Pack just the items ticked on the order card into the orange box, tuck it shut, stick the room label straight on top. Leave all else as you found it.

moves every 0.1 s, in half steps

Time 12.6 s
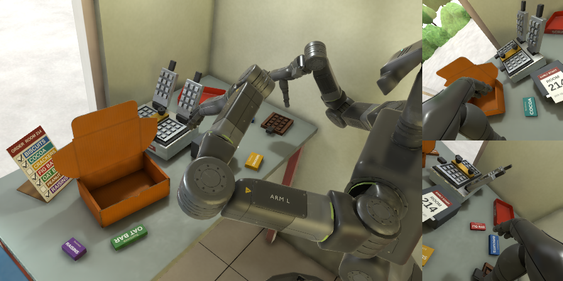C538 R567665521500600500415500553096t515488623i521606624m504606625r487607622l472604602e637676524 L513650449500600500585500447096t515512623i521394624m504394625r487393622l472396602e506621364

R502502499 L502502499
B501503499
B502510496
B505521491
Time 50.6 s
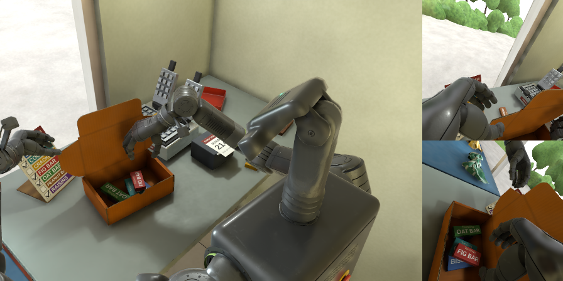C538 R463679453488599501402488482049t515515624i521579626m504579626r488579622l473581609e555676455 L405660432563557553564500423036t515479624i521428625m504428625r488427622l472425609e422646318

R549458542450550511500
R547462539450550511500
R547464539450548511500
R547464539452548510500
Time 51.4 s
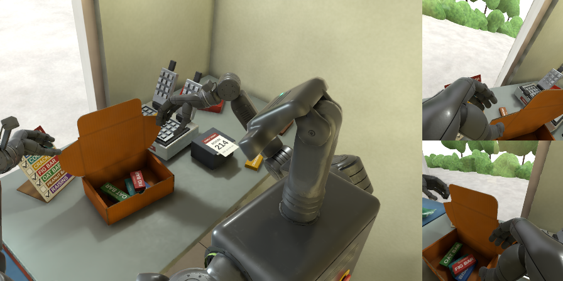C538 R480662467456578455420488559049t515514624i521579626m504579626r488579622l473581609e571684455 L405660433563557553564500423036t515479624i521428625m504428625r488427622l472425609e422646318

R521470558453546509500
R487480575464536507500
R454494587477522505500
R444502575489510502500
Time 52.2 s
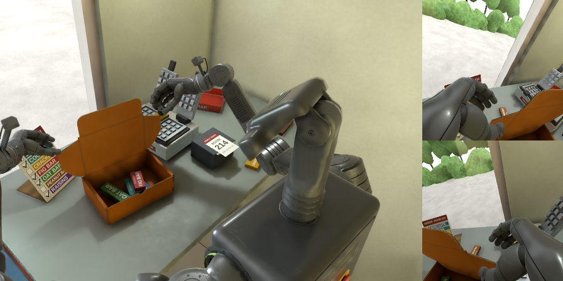C538 R471658488442564450435501576049t515515624i521579626m504579626r488579622l473581609e563678457 L405660433563557552564500423036t515479624i521428625m504428625r488427622l472425609e422646318

hold
R502502499
hold
hold
R504502499
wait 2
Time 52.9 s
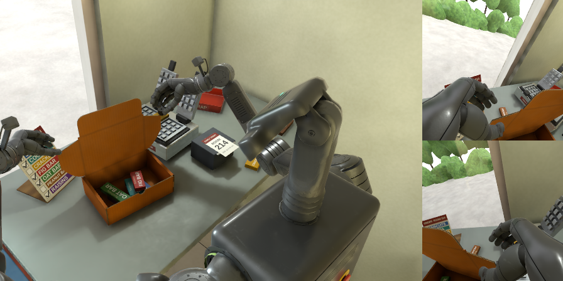C538 R471659488442565451436501576049t515515624i521579626m504579626r488579622l473581609e563679456 L405660433563557553564500423036t515479624i521428625m504428625r488427622l472425609e422646318

hold
R491514489501502502500t499505500i500494500m500494500r500495500l500495500 L515512509t500495500i500505500m500505500r500506500l500504500
R480526480501504502500 L528524520
R470538472500504500500t500505500i500494500m500494500r500495500 L538534528i500505500m500505500r500506499l500505500
R469538470500504500500t500505500i500494500m500494500r500495500l500495500 L539534530t500496500i500505500m500505500r500506499l500505500
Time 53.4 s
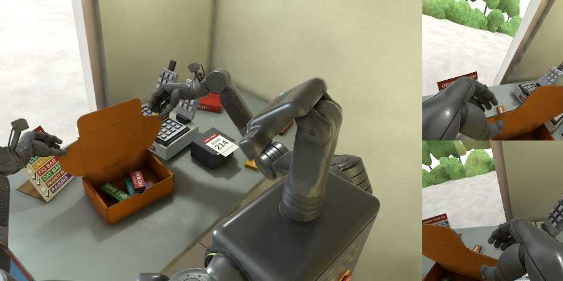C538 R467663485441564452437500578039t515519625i521573626m504573626r488574622l473576609e562682454 L409664436563557552564500423026t515474624i521432625m504432625r488432622l472429609e422647319

R470536472500504500500t500504500i500494500m500494500r500495500l500495500 L536530526t500496500i500505500m500505500r500506500l500505500
R477530477t500504500i500494500m500494500r500494500 L529524522500498500500t500496500i500505500m500505500l500506500
R487516487t500505500i500494500m500494500r500494500l500495500 L518514512t500496500i500505500m500506500r500504500l500506500
Rt500505500i500494500m500494500r500494500l500495500 Lt500496500i500505500m500506500r500505500l500506500
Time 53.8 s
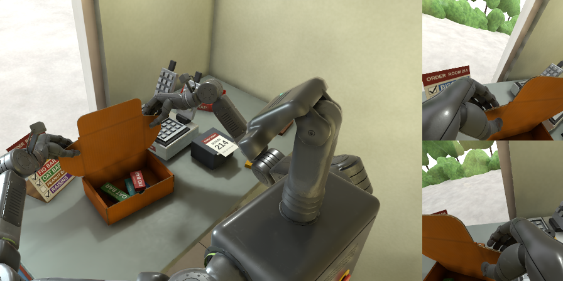C538 R462668481440564453438500579029t515523625i521567626m504567626r488569622l472572609e561685451 L414669440563557553564500424018t515470624i521438625m504438626r488438622l472435609e423649321

Rt500505500i500494500m500494500r500494500l500495500 Lt500496500i500505500m500506500r500505500l500506500
Rt500505500i500494500m500494500r500494500l500495500 Lt500495500i500506500m500506500r500505500l500506500
Rt500505500i500494500m500494500r500494500l500495500 Lt500495500i500506500m500506500r500505500l501506500
Rt500505500i500494500m500494500r500494500l500495500 Lt500495500i500506500m500505500r500505500l501506500
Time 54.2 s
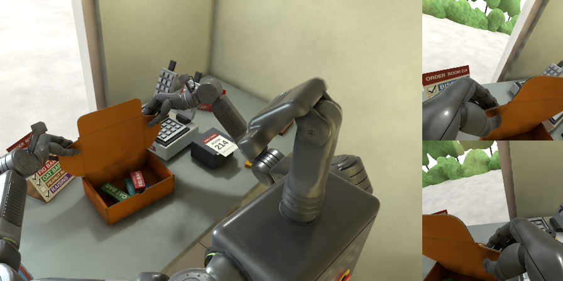C538 R462669480440564453438500579014t515530625i521558626m504558626r488560622l472564609e560685451 L415669441563557553565500424004t515465624i521445626m504446626r488444622l472443610e423649321

Rt500505500i500493500m500494500r500494500l500495500 L502502499t500495500i500505500r500505500
Rt500506499i500494499m500494499r500494500l500495500 Lt500499499i500502499m500502499r500505500l500504500
Rt500506500r500494500l500495500 Lt500493497i499504498m500503498r500506500l500504500
R503502498500504500500t500505500l500494500 L503502498500496500500t501488496i499506497m501504498r500502499e498486494
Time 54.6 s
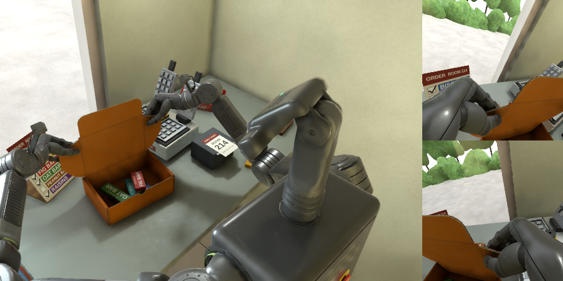C538 R462669480440564453438500579001t515535624i521551625m504552626r488553622l472558609e560685451 L415669441563557553565500424000t515464625i521450626m504449625r487450622l472449610e423649321

R503502493500516500500t500502500r500495499l500492500 L504502495498484501500t501483494i499504497m501504498r500503499e494464480
R505502489500528500500t500507497i499496499m500498499r500498499l501492500 L505502489498470501500i500503498
R504502488500534500500t501512495i499493497m500496498r500497499 L506502487500464500500t501483494i500505497r501502499l500501499
R504502488500536500500t501514495i499492497l501498499 L508502487500464500500i500507497m500504498r501503499e497470473
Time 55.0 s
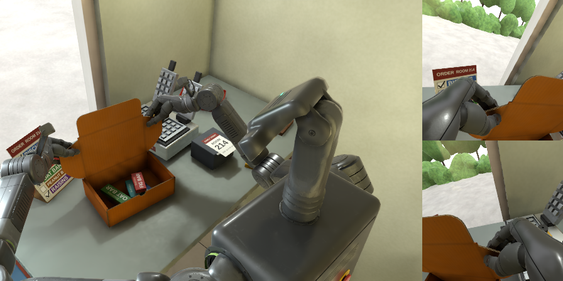C538 R462669479433564463452500588000t515536624i521550625m504551625r488551622l472551610e561689448 L415669440552558562577500436000t515462624i521449625m504449625r487450622l472450610e421641316

R504502488500536500500t501514495i499492497m500496498r500498499l501498499 L508504490500464500500t501485495e500490481
R503502486500536500500r500498499 L509502492500464500500e501510490
R501502487500536500500l500499500 L509502492502462499500e502522499
R501504483500544500500e486508485 L510504493501454497500
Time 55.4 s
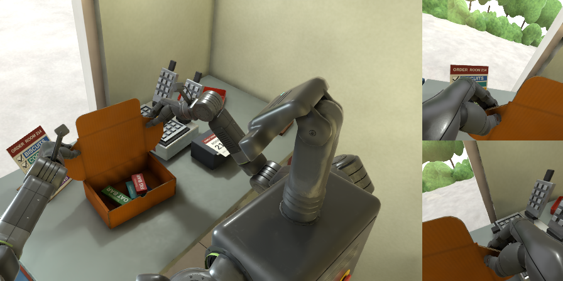C538 R463669478426565481475500597000t515536624i521550625m504550625r487550622l472551610e559693443 L416669438535558573590501456000t516462624i522449625m504449625r487450622l472450609e421641313

R498504479499556498500e481498493 L512504492501442497500
R496504476500566500500e473482503 L516504492501432497500
R492504474498568501500e459468510 L517504493502428499500
R492504474498568501500e445464503 L518502498502428499500
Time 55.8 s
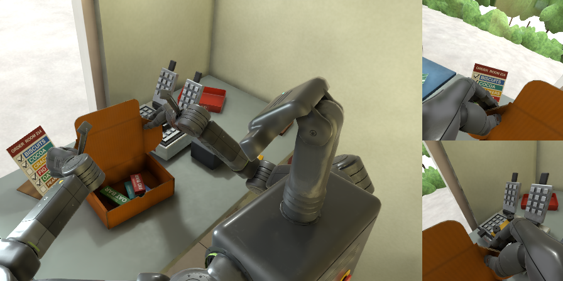C538 R462669475425564513517500599000t515537624i521550625m504550625r487550622l472551610e555690443 L417669436502558582600500497000t516463624i522449625m504449625r487450622l472450609e422647321

R492504477498566501500e426470482 L519502500502430499500
R492502481500552500500e434480472 L516502499500446500500
L510502501500470500500
R498502497499508498500
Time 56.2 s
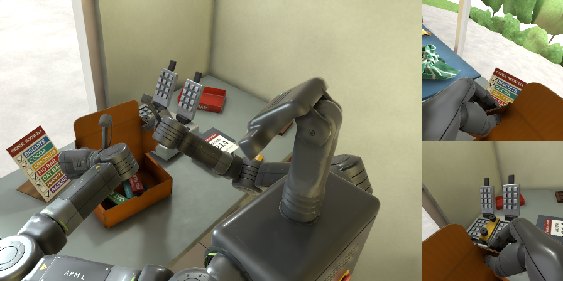C538 R461669473433564538550500587000t515537624i521550625m504550625r487551622l472551610e543686440 L418669436472557577594501533000t515462624i522449625m504449625r487450622l472450609e425649336

Li499506498r501504498l501501500
hold
R502502499500498500500t501511496i500495498m500498499 L503502501499502498500
R501502502500484500500t500504499i500498500m500499500r500499500 L499502498499512498500
